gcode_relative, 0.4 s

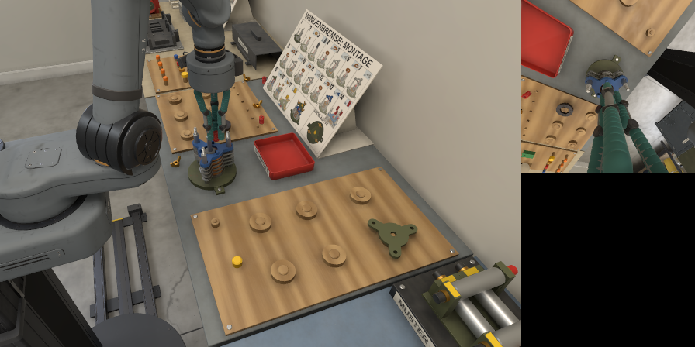R 417 165 1000, -1 0 -100, -31 -95 0, 14. Base. Camera 250 -558 1549, 27 68 -68, 93 -36 1

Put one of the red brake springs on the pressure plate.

G91 G1 X0.2 Y-0.3 Z-26.1 A0.0 B0.0 C0.0 S0.4
